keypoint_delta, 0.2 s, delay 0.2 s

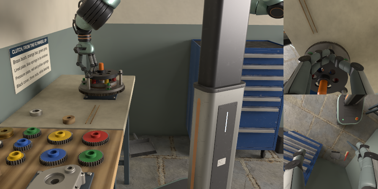R 420 227 1572, 0 100 0, -88 0 -48, 126, tips 0 -75 146, 12 74 147, -12 74 147. L -257 315 1238, 2 100 -2, -92 2 40, 0, tips 0 5 140, 12 -10 145, -12 -11 145. Base. Camera 455, 0 32 95, 100 -1 0

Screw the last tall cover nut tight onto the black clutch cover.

R500500500t500500500i500500500m500500500 L502502504509500505492499486t500507503i500498499m500498500 B500500500
